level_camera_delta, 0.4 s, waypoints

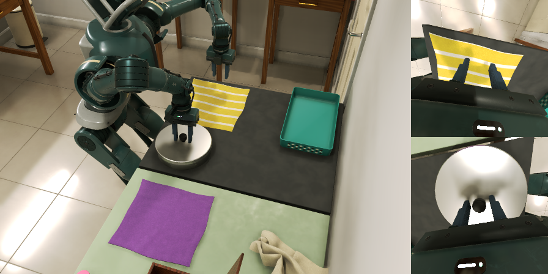R -104 990 997, -2 99 -16, -97 1 24, 43. L 43 983 1375, 0 100 0, 94 0 -34, 44. Base. Camera 1057, -2 70 71, 100 2 0

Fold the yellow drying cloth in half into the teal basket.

R504468510501500500503 L500499500 B500500500
